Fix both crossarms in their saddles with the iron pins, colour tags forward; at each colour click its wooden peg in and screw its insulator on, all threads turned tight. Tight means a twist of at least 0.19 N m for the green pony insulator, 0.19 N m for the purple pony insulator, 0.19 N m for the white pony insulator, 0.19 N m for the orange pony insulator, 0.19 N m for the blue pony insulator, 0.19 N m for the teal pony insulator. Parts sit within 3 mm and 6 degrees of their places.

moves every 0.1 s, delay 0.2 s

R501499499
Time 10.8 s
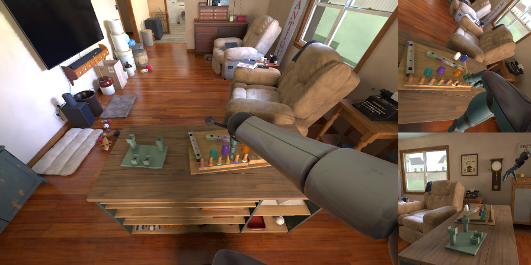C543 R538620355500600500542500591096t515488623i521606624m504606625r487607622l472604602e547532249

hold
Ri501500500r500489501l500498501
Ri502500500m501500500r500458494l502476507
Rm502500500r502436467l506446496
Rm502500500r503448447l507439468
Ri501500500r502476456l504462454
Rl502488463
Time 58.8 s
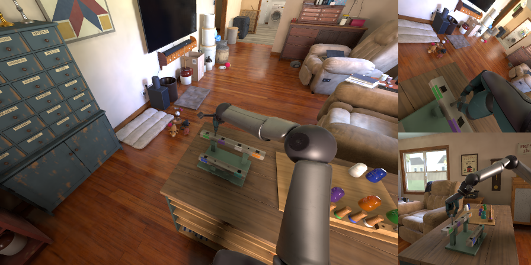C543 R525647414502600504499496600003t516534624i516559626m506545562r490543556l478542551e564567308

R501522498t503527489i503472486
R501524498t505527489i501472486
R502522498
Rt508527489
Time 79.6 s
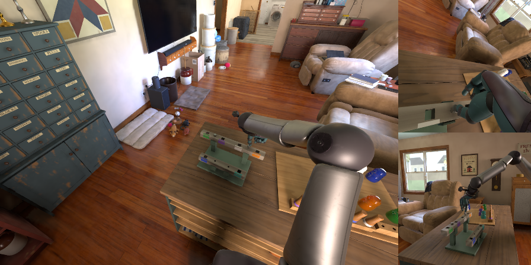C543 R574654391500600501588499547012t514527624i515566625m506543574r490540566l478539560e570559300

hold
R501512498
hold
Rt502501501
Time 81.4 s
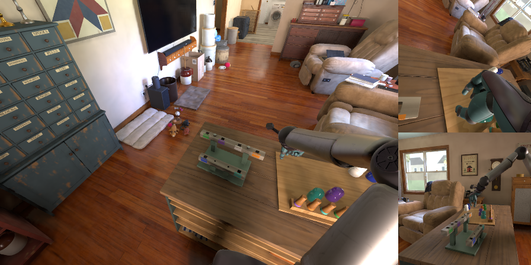C543 R610652366500600501585499552015t516526624i515568625m506544574r490540566l478539560e580548279

R559507459500497500500e520499476
R559507459e521502476
R559507459500498500500
R560506458500498500500
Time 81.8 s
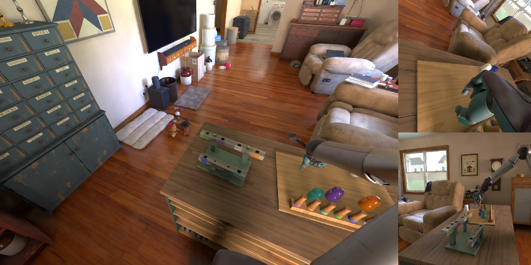C543 R629655353500600501584499554015t516526624i515568625m506544574r490540566l478539560e586547271

R560506458500498500500
R560506458500497500500
R559507459e534516466
R559506459500498500500e537520462
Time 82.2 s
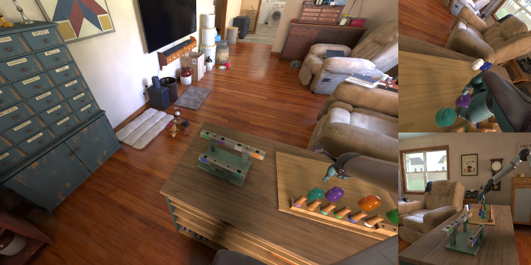C543 R649657339500600500583500556015t516526624i515568625m506544574r490540566l478539560e594548262

R559506459500498500500e537524459
R559506459500497500500e536527457
R559507459e535532456
R559507459500497500500
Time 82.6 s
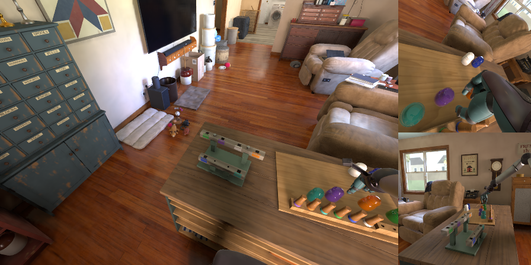C543 R668659326500600500581500559015t516526624i515568625m506544574r490540566l478539560e605554250

R559507459
R558508459500498499500
R558509459500498499500
R557512459500497499500e525550468
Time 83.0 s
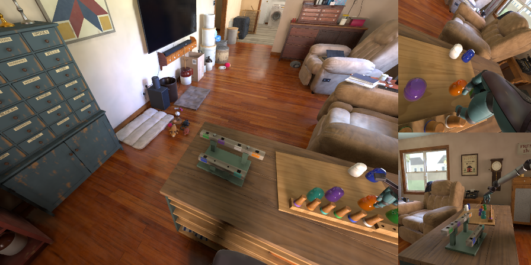C543 R687662313499600500579501561015t516526624i515568625m506544574r490540566l478539560e616566236

R557515459500497500500
R551519463
R540522471
R526520481500499499500
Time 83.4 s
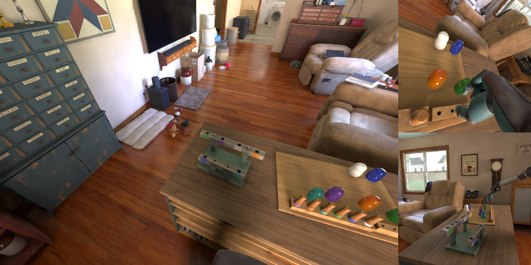C543 R707666299499600500577501563015t516526624i515568625m506544574r490540566l478539560e624581226

R513513490
hold
hold
R499499499
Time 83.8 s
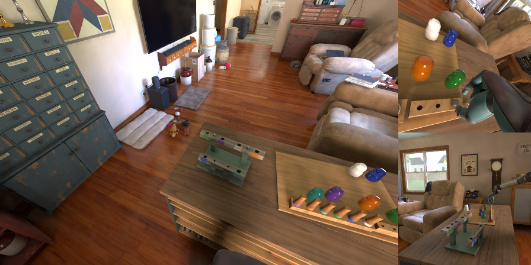C543 R715673293499600500577500564015t516526624i515568625m506544574r490540566l478539560e628593223

hold
hold
hold
R498498500
R497498501
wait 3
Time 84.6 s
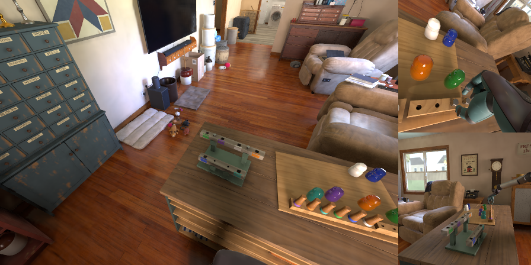C543 R715673293500600500577500564015t516526624i515568625m506544574r490540566l478539560e628593223

hold
R499508499
R499516499i500499500
R499522500t500505499i501494499r500500499
R499519500t499503500i500498500r501500500
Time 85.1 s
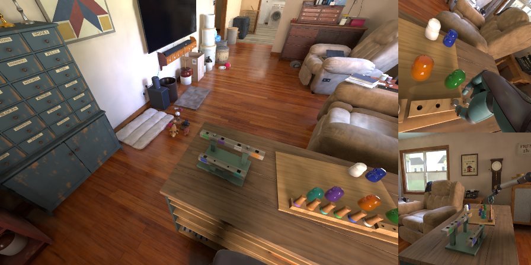C543 R715673293500600500577500564015t516526624i515568625m506544574r490540566l478539560e628593223

R498512500t500506499i501494499m500500499r500500499
Rt500498500i500501500m500500501r500500501
Rt500499500
Rt500502501i500498501m500500501
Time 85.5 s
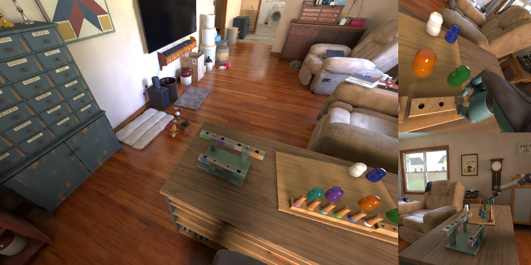C543 R715679293500600500577500564010t515529624i516564625m506544574r491540566l478539560e629596224

Rt500503501
Rt500504500i500496500
Rt500505500i500494500
Rt500505500i500494500
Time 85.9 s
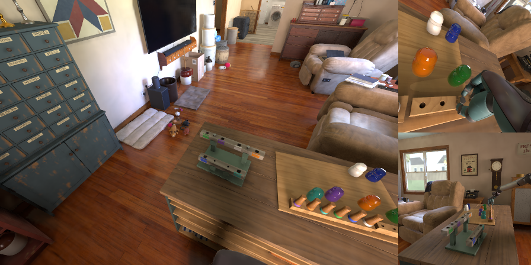C543 R715680293500600500577500564008t515531624i516562626m506544575r490540567l478539560e629596224

Rt500501499i500498499
Rt500507498i501493497m500500498r500500498l500500499
Rt501514495i502487494m500500497r500500497l501500497
Rt502518494i503484494m500500497
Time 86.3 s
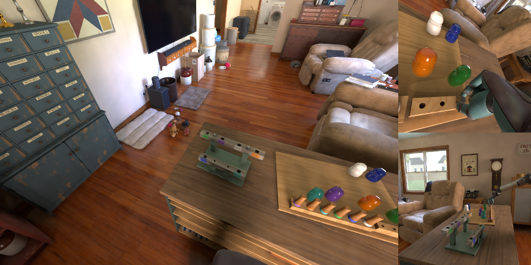C543 R715680293500600500577500564004t515532625i515559626m506544575r490540567l478539560e629596224

Rm500500497r500500497l501501497
Ri503484494m500500497r500500497l501500497
Rm500500497r500500497l500500498
Rm500500497r500500497l500500498
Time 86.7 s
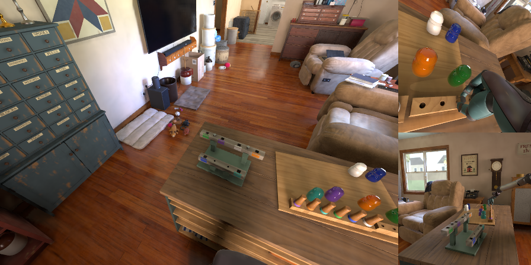C543 R715680293500600500577500564003t515534624i516558625m506544571r490540563l479539557e629596224

hold
Rm500500497r500501497l500501498
R499490500
R499474499m500500497r500501498l500501498e498492496
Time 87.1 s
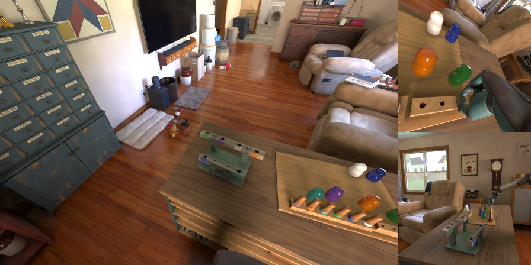C543 R715680293500600500577500564003t515534624i517558625m506544568r490540560l479540554e629596224

R498455500
R496440500m500500497r499501499l500501499
R486436505
R471441512
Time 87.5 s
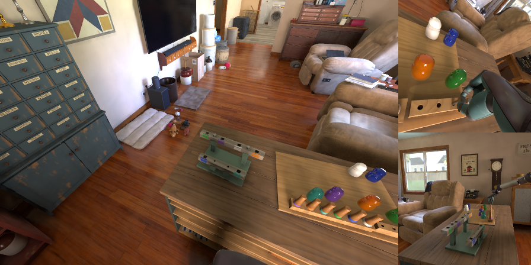C543 R715672293500600500577500564003t515534624i517558625m507544565r490541557l478541552e628594223

R454453520500501501500m500501499r500501499
R442467524500502501500e472449502
R436479527e470450507
R433487528500502500500e469453512
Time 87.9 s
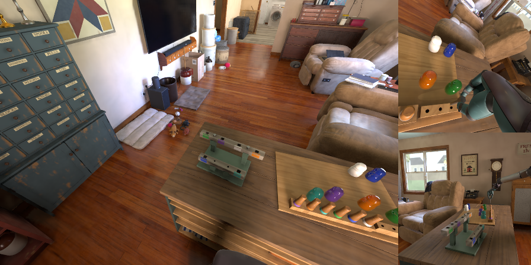C543 R706653298500600500577500564003t515534624i517558625m507545562r490542557l478542551e622579222

R432493528500502500500e468455519
R431497529500502500500e467457524
R431499529500502500500e465460529
R431500529500502500500
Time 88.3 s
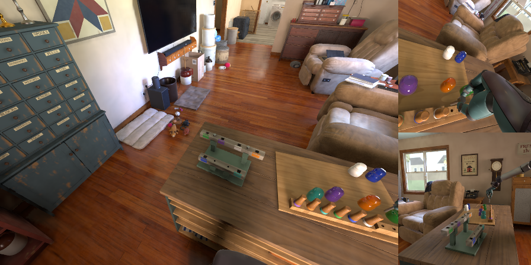C543 R684649307500600500579500562003t515534624i517558625m507545562r490542556l478542551e613563226

R431501529500502501500
R431501529500502501500
R432501529500502501500e461474535
R432501528500502500500e461478533
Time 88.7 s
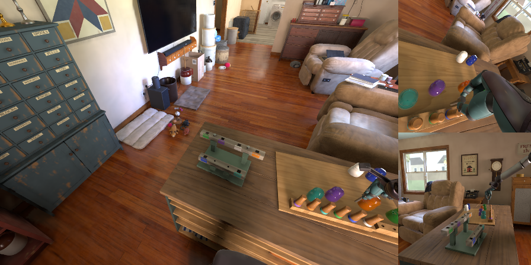C543 R662649317500600500580500560003t515534624i517558625m507545562r490542556l478542551e601550237

R432501528500502500500e463482530
R432501528500502500500e466485528
R432501529501503500500e470489525
R432502529e475492522
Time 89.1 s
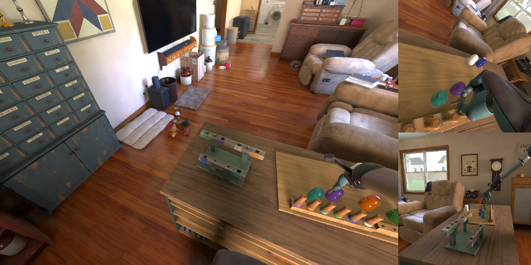C543 R640650327500600500581500558003t515534624i517558625m507545562r490542556l478542551e588542248

R432502529500502500500
R432501528500502500500t503517494r500501499
R432501528500502501500
R432501528500502501500
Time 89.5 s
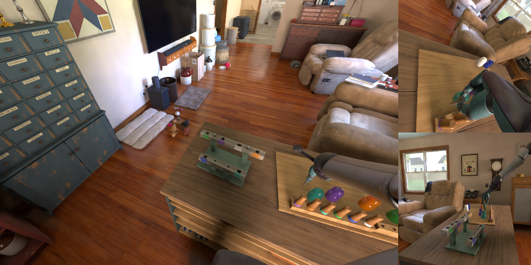C543 R618651338500600500583500556003t515534624i517558625m507545562r490542556l478542551e579539256

R433501528500502500500e492505525
R432502529500502500500e494507528
R432502529500502500500e494509531
R432501529500502500500e492511534
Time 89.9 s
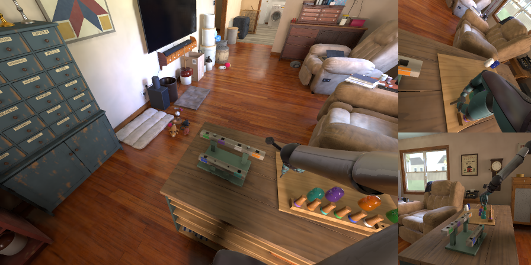C543 R596651347500600500584500554003t516534624i517559625m507545562r490543556l478542551e574539264

R433501528500502500500e490513536
R433501528e488515538
R433502528500502501500e485517540
R432502528e482519541
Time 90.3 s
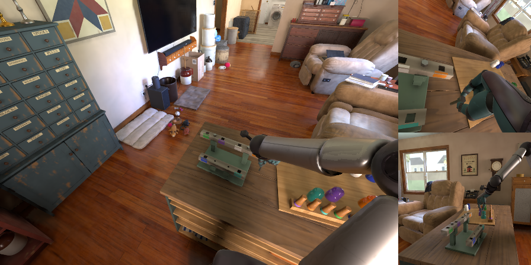C543 R574652358500600500585500552003t516534624i517559625m507545562r490543556l478542551e572542274

R432503528500502500500e479522542
R432503528501502500500e475524542
R433505528501502500500e472527542
R434508528501502500500e468530541
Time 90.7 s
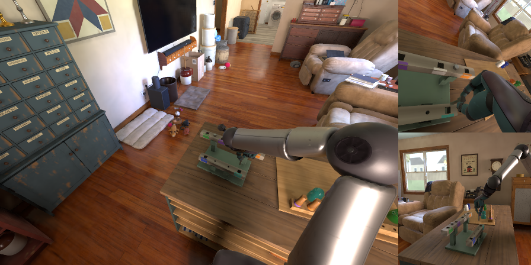C543 R552653368500600500586500550003t516534624i517559625m507545562r490543556l478542551e567548288

R440512525500502500500e468531538
R451516520
R466515513
R482510507
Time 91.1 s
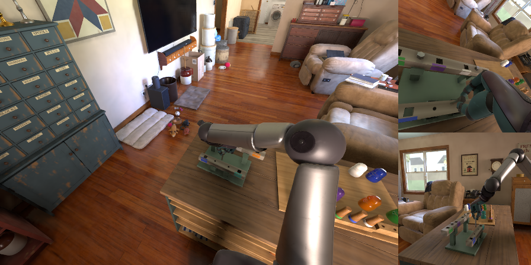C543 R531656377500600500588500548003t516534624i517559625m507545562r490543556l478542551e558557301

hold
hold
hold
hold
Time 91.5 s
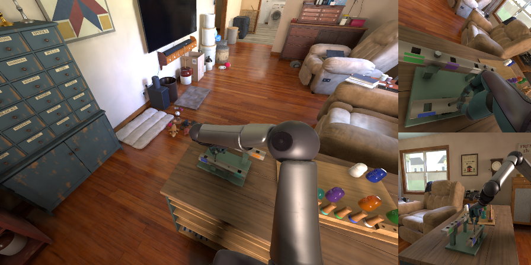C543 R524660380500600500588500548003t516534624i517559625m507545562r490543556l478542551e552563307

hold
R502499498
hold
R502499498
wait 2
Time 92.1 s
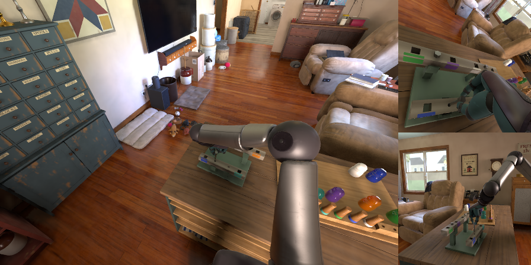C543 R525660380500600500588500548003t516534624i517559625m507545562r490543556l478542551e552563307

R501504498
R500509498
R500513499
R500512499
R500508499
